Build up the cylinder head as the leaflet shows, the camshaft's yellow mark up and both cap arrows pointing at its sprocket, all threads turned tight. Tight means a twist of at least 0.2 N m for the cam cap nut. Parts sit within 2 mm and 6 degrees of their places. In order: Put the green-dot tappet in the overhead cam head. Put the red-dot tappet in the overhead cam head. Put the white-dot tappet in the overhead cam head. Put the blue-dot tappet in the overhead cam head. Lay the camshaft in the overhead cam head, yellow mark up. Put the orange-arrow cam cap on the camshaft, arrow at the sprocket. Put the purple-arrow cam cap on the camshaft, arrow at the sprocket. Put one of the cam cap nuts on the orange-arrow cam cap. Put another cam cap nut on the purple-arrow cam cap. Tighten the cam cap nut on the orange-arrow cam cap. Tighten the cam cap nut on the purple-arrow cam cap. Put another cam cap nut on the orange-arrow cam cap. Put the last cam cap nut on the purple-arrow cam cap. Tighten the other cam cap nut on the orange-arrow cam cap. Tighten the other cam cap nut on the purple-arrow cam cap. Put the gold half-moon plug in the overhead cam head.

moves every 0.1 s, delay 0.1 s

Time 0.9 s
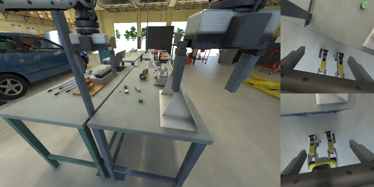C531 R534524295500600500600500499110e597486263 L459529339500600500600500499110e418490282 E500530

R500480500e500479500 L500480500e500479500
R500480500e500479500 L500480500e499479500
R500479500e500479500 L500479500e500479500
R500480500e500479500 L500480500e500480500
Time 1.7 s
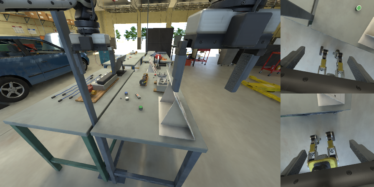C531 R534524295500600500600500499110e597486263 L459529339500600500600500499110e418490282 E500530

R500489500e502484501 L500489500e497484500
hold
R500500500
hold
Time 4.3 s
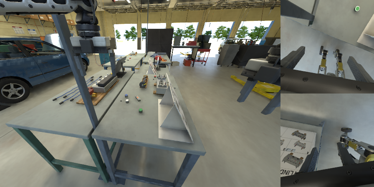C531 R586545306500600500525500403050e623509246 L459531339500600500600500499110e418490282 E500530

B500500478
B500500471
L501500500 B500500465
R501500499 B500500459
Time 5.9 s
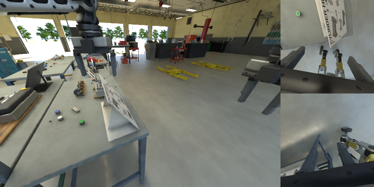C531 R586545305500600500524500403050e624510242 L460531339500600500600500499110e420490284 E500530

B500500414
B500500413
B500500413
B500500414
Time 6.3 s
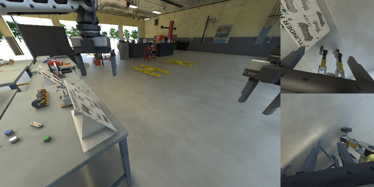C531 R586545305500600500524500403050e623510246 L460531339500600500600500499110e418490282 E500530

B500500416
B500500417
B500500419
B500500422
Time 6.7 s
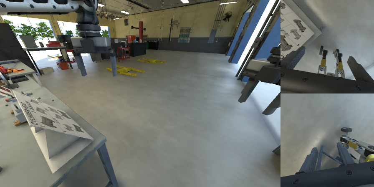C531 R586545305499600500524500403050e624510243 L460531339500600500600500499110e420490284 E500530

B500500426
B500500430
B500500433
B500500437
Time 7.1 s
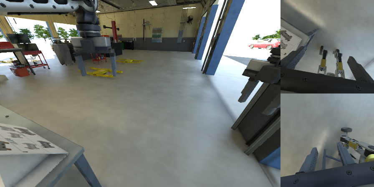C531 R586545305499600500524500403050e623510246 L460531339500600500600500499110e418490282 E500530

R499500501 B500500442
B500500448
L499500500 B500500454
B500500459
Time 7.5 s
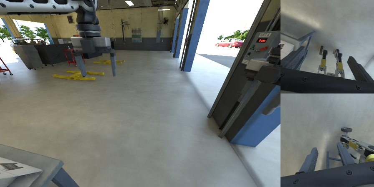C531 R586545305500600500524500403050e623510247 L460531339500600500600500499110e418490282 E500530

B500500465
B500500471
L499500500 B500500477
B500500484
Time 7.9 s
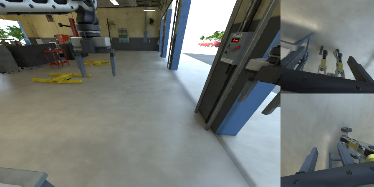C531 R586545305500600500524500403050e623510247 L460531339500600500600500499110e418490282 E500530

R499500501 L499500500 B500500491
hold
B504500500
B511500502
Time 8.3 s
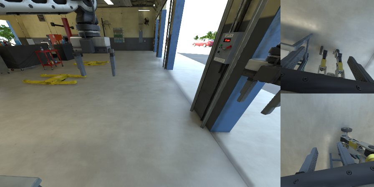C531 R586545306500600500524500403050e623509247 L459531339500600500600500499110e418490282 E500530

R500500501 B518500502
B524500503
B530500505
B536500506
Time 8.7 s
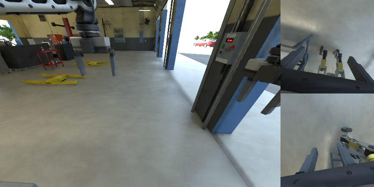C531 R586545306500600500524500403050e623509247 L459531339500600500600500499110e418490282 E500530

B542500507
B548501507
B553501508
B557500509
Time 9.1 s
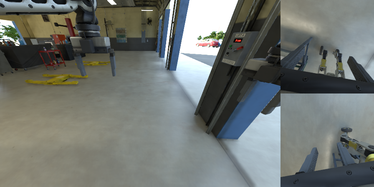C531 R586545306500600500524500403050e623509247 L459531339500600500600500499110e418490282 E500530

B561500510
B565501510
B568501511
B570501511
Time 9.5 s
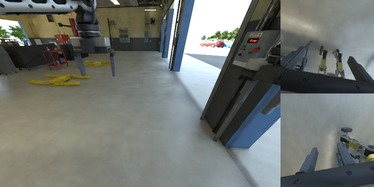C531 R586545306500600500524500403050e622509247 L459531339500600500600500499110e417490282 E500530

B572501512
B574501512
B575500512
B574500511
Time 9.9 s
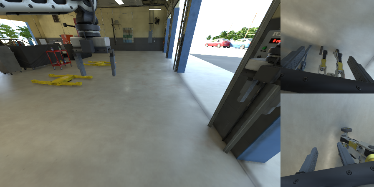C531 R586545306500600500524500403050e623509247 L459531339500600500600500499110e418490282 E500530

B573501511
B573501512
B571501512
B569501511
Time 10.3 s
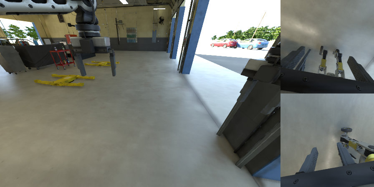C531 R586545306500600500524500403050e623509247 L459531339500600500600500499110e418490282 E500530

B566501510
B563500510
B558500509
B554500508
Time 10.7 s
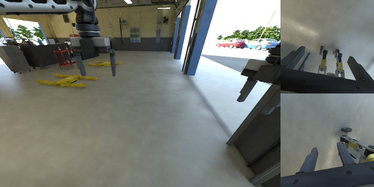C531 R586545306500600500524500403050e623509250 L459531339500600500600500499110e418490284 E500530

B549501508
B544501507
B538500506
B532500505
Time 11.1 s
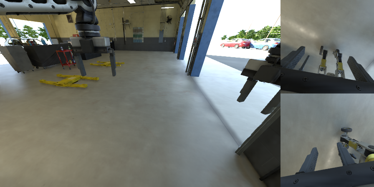C531 R586545306500600500524500403050e623509247 L459531339500600500600500499110e418490282 E500530

B526500504
B520500503
B513500502
B506500501
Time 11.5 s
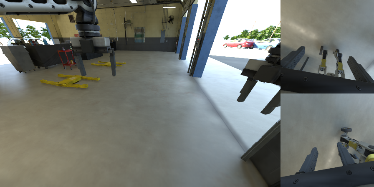C531 R586545306500600500524500403050e623509247 L459531339500600500600500499110e418490282 E500530

B502500502
B503500505
B506500508
B509500512
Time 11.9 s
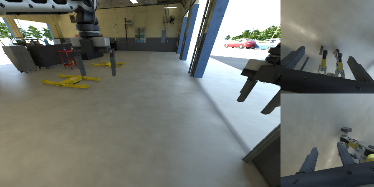C531 R586545306500600500524500403050e623509247 L459531339500600500600500499110e418490282 E500530

B512500517
B515500521
R499500500500499500500 L499500500 B518500525
B521501528
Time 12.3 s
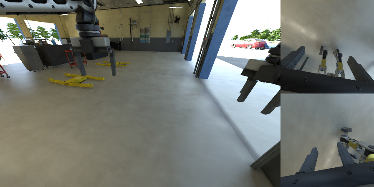C531 R586545306500600500524500403050e622509249 L459531339500600500600500499110e417490282 E500530

R500500501 B524501532
B526501536
B529501540
B531501543
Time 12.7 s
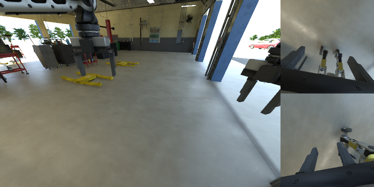C531 R586545306500600500525500403050e623509247 L459531339500600500600500499110e418490282 E500530

B534501547
B536502551
R499500500 L499500500 B539502554
B541502557
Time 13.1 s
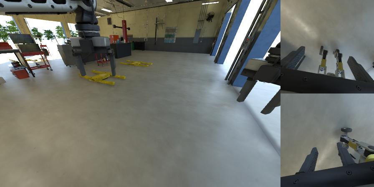C531 R586545306500600500525500403050e622509247 L459531339500600500600500499110e417490282 E500530

B543502560
B545503563
B547503565
R499500501 B549503568
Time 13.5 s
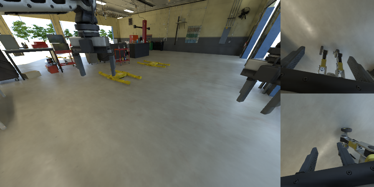C531 R585545306500600500525500403050e622509247 L459531339500600500600500499110e417490282 E500530

B551503571
B553504574
B555504576
B556504578
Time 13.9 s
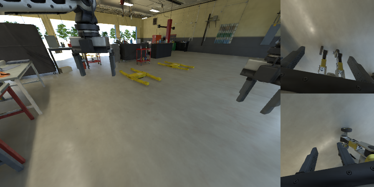C531 R585545306500600500525500403050e622509247 L459531339500600500600500499110e417490282 E500530

L499500500 B557504580
B559504581
B560504583
B561505585
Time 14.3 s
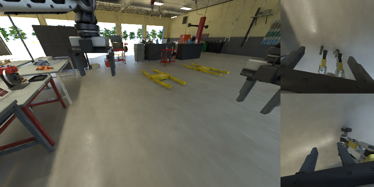C531 R585545306500600500525500403050e622509247 L459531339500600500600500499110e417490282 E500530

B561505586
B562505587
B563505587
B564505588
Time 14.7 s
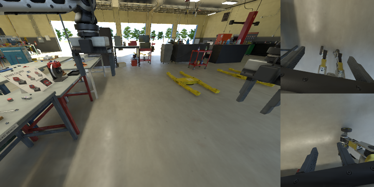C531 R585545306500600500525500403050e622509247 L459531339500600500600500499110e417490282 E500530

L499501500 B564505589
B564505590
B564505590
B564506589
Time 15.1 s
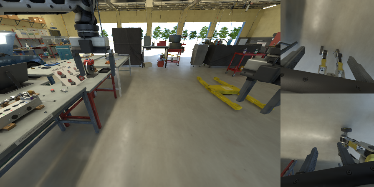C531 R585545306500600500525500403050e622509247 L459531339500600500600500499110e417490281 E500530

B564506589
B564505589
B563505588
B563505587
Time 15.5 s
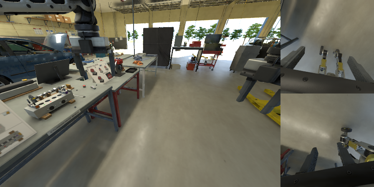C531 R585545306500600500525500403050e622509247 L459531339500600500600500499110e417490281 E500530

B562505586
B561504586
B560504584
B559505582
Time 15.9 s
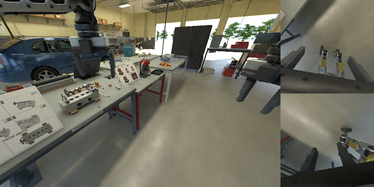C531 R585545306500600500525500403050e622509247 L459531339500600500600500499110e417490281 E500530

B558505581
B557504579
B555503577
B554504575
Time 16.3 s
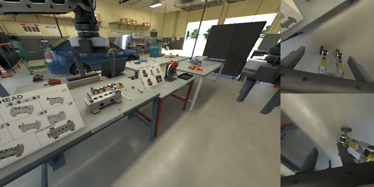C531 R585545306500600500525500403050e623509247 L459531339500600500600500499110e417490281 E500530

B552504573
L499500500 B550503570
B548503567
B546503564
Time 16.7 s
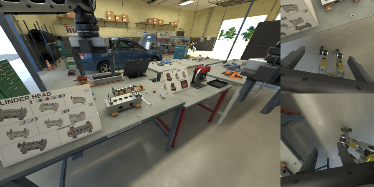C531 R585545306500600500525500403050e623509247 L459531339500600500600500499110e417490281 E500530

L500500500 B544502561
B542502559
B540502556
B538502552
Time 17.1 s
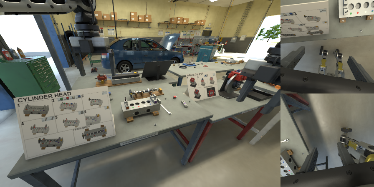C531 R585545306500600500525500403050e622509252 L459531339500600500600500499110e416490282 E500530

B535501549
R501500499 B533501545
B530501542
B528501538
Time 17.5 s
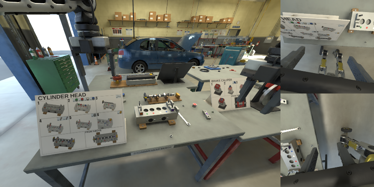C531 R585545306500600500525500403050e622509250 L459531339500600500600500499110e416490282 E500530

L500500500 B525501535
B522501530
L501500500 B519500526
B516500523
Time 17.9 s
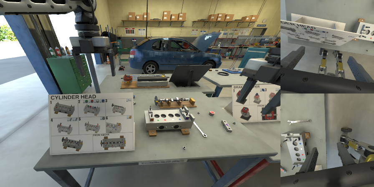C531 R586545306500600500525500403050e623509247 L459531339500600500600500499110e417490281 E500530

B513500519
B511500515
R500500499 L501499499 B508500511
R501500499 B505500507
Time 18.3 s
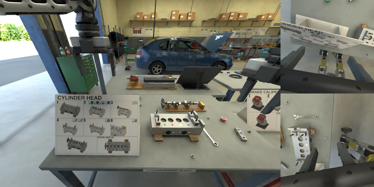C531 R586545306500600500525500403050e623509247 L459531339500600500600500499110e418490282 E500530

hold
hold
hold
hold
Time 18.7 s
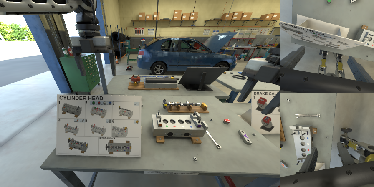C531 R586545306500600500525500403050e623510247 L460531339500600500600500499110e418490282 E500530

hold
E500508
E499529
E499553
E499566
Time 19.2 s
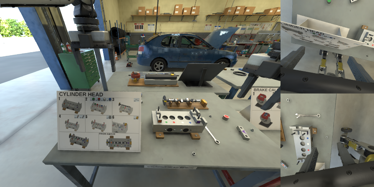C534 R586543306500600500525500403050e623508247 L459530339500600500600500499110e418488282 E500534

E499557
hold
hold
hold
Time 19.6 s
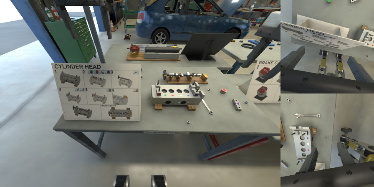C547 R585538309500600500526500403050e623503250 L459525342500600500600500500110e417483284 E500547

hold
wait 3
B504500503
B517500513
B533501526
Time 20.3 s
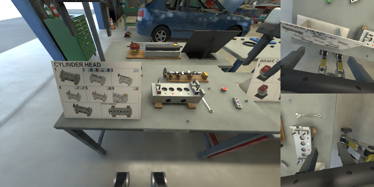C547 R585538309500600500526501403050e622503251 L459524342500600500600500500110e417483285 E500547

B545502536
R499501504 L498502503 B549502539
B544501535
B531500525
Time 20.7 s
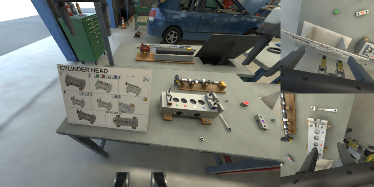C548 R585538309500600500526500403050e623503246 L459525342500600500600500500110e418483282 E500547

L501499498 B514500510
R501499496 L502498497 B511500492
B522500475
L502501502 B538499462
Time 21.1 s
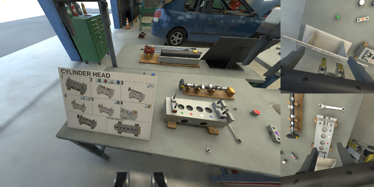C547 R585538309500600500526501403050e623503252 L459524342500600501600500499110e418483286 E500547

B548498456
L501502503 B548498456
B538499465
B522500479
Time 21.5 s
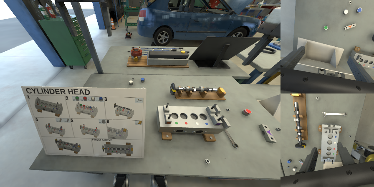C548 R585538309499600500526500403050e622503250 L459525342500600500600500499110e418483284 E500547

L498499497
hold
hold
hold
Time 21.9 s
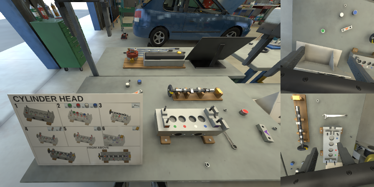C547 R585538309500600500526500403050e623503251 L459525342500600500600500500110e418483285 E500547

hold
hold
hold
R506509501 L499512500500500500460
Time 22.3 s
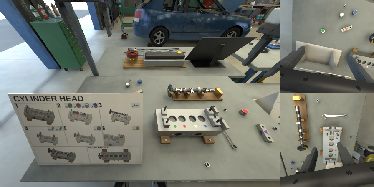C547 R585538309500600500526500403050e623503250 L459525342500600500600500500110e417483284 E500547

R513519501 L497527501500500500460
R522531502 L495544502500500500460
R529540503 L493555502500500500472e485517505
R533546503 L493562502e486519506
